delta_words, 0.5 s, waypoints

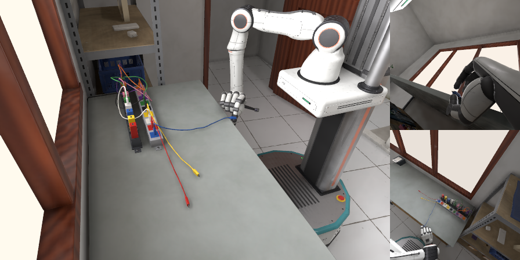R 166 649 932, -29 22 -93, -1 -97 -23, 7, tips 24 46 155, 25 86 157, 9 62 100, -14 57 91, -31 57 81. Base. Camera 651, 0 61 80, 100 0 0

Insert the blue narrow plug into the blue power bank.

R left 9 down 2 away 1 close 1t500500500i500500500m499500505r500500503l501499503 B500500500
